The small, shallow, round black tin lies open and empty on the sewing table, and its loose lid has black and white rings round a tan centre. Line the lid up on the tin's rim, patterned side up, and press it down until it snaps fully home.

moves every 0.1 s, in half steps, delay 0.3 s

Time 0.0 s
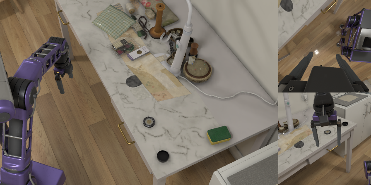C554 R426840507500600501467500406080e411743427

hold
R514502497500496500500
R535508492500488498500
R560514486502480498500
R578518482501472496500
R594522479501468496500
R600526479501466496500
R603526476501464496500
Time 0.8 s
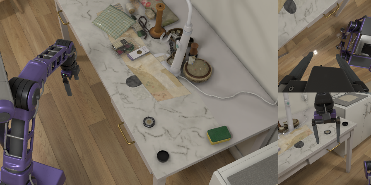C554 R438843505502600501480502402080e415744426

R603526476501464494500
R605528476501464494500
R604530478501464494500
R604530478501464496500
R602532479501464496500
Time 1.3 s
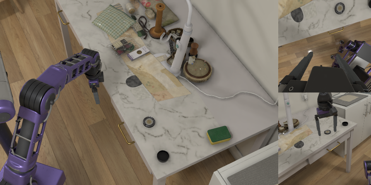C554 R462849500505600503510502401080e425746426

R601534477501464494500
R599538477501464494500
R599540477501464496500
R598544480501464496500
R590548481501468494500
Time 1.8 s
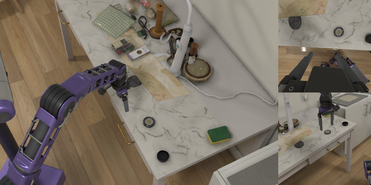C554 R490858494508599506543502410080e440753426

R578550484501476496500
R560550486502484498500
R541548491
R519534496
R510522498
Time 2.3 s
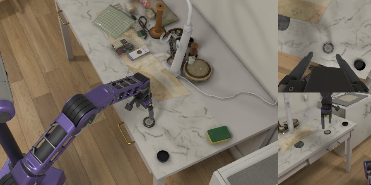C554 R514870489510599509566500425080e456765424

R502512500
R500504500
hold
hold
R500504500
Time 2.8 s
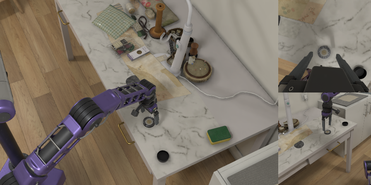C554 R518877488510599509567500426080e461772425

R498518500
R496534501
R496542499
R498542498
R500528500
R500516502
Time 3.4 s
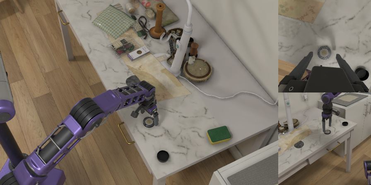C554 R518881488510599509567500426080e461773426

hold
R500502500
hold
hold
R500500500500500500460
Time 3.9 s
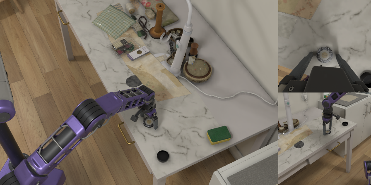C554 R518888488510599509567500426080e463776427

R500500500500500500460
R500500500500500500460
R500500500500500500460
R500498500500500500490
R500486498500500500490
R501472494500500500490
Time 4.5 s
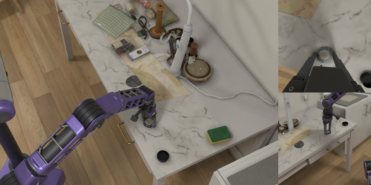C554 R518888488510599509567500426057e463776427

R506456480500504500500
R512446462500510500500
R519444438500514500500
R525452420500518500500
R528464409500520500500
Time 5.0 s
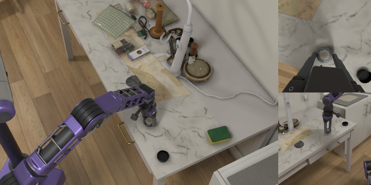C554 R518882486510599509566500425057e461773425

R528474405498520500500
R527488404498520502500
R527496404500518500500
R525506414500516500500
R521512432500512500500
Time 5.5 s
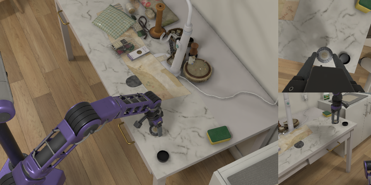C554 R525871466512599508553500416057e459761413

R515520449
R508522465
R504518483
R503510495
R502504500
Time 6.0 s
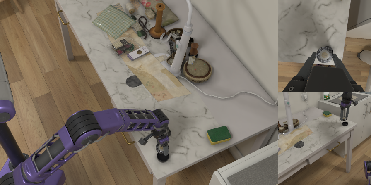C554 R531872445513599506543500410057e461759404

hold
hold
hold
R500512500
R500528500
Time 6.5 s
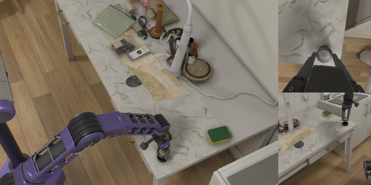C554 R532875443513599506543500410057e463760403

R500536500
R500532500
R500524502
R500518500
R500514500
R500512500
